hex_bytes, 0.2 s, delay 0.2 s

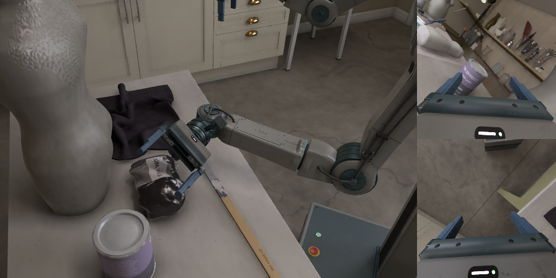R 72 572 1332, 0 100 0, -41 0 -91, 110. L -96 591 557, -49 -6 -87, -65 -64 41, 110. Camera 756, 0 67 74, 100 -1 0

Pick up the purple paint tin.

80080080080080080000082E6D09485E9770948000
